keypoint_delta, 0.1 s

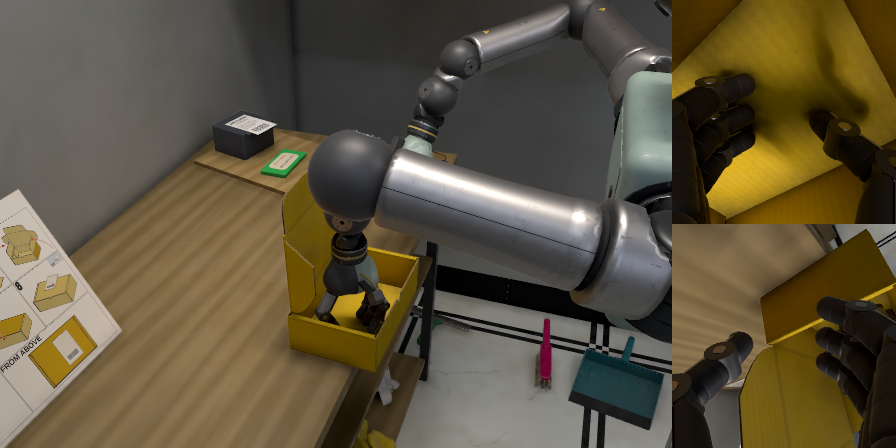R 94 676 1118, -40 82 -42, 57 -14 -81, 45, tips 0 -32 145, 23 31 147, 0 31 147, -23 31 147. L 13 779 899, 1 100 1, -91 2 -42, 39, tips 0 28 144, 23 -28 146, 0 -29 146, -23 -29 146. Base. Camera 799, -1 54 84, 100 2 0

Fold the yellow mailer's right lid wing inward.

R501510531492473446511478475t500500500i500500500m500500500r500500500 L500510499496501497505501501t500503501i500499501m500499501r500499501
